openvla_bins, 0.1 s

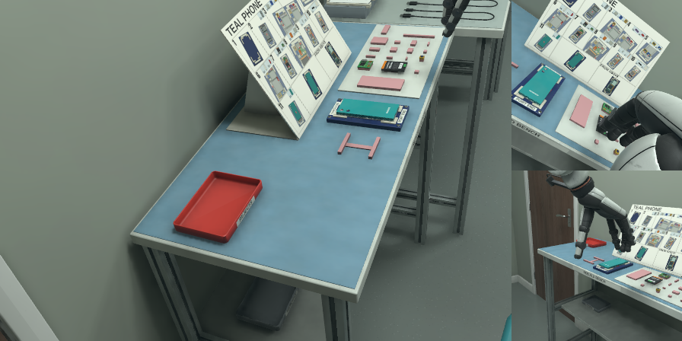R 506 -304 1142, 15 76 63, -85 -23 48, 136, tips 21 -16 175, 30 148 177, 6 149 178, -18 150 173, -40 147 146. Base. Camera 710, -15 -77 -63

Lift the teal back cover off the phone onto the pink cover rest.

128 128 129 128 128 128 255 128 128 128 128 128 128 128 128 128 128 128 128 128 128 128 146 122 132
